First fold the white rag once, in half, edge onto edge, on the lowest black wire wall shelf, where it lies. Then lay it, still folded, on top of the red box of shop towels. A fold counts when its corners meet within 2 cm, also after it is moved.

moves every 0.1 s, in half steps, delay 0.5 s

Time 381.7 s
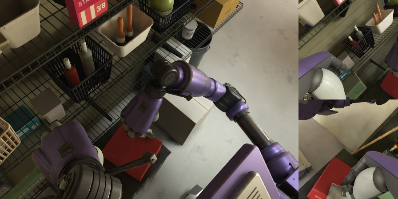C562 R514776351501600501440502420000t525570718i537592721m507589718r478588713l452591691e623770396 L467688299500600499560500420168t526519716i537318718m507317719r478316713l451319680e431684190

R463514447508500498500e449492469
R463512449510500496500
R467508451510500496500
R471508455510502498500
R481506474506502500500
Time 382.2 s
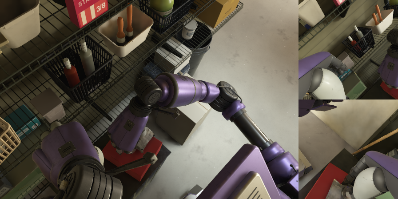C562 R502781335508599508440512421000t525570718i537592721m507589718r478588713l452591691e610758390 L467688298500600500560500420168t526519716i537318718m507317719r478316713l451319680e432684190

hold
R500496500
hold
hold
R498480492494500506500 L492486490
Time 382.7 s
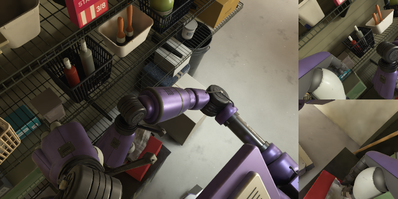C562 R494784324514598517441522422000t525570718i537592721m507590718r478588713l452591691e599753382 L467688299500600500560500420168t526519716i537318718m507317719r478316713l451319680e432684190

R496458482488498508500 L480470482
R493436472484496512500 L469452471
R489426466480496516500 L463446465
R487422468480496516500e498506498 L467456469
R487422468478498515500e496504498 L476468479
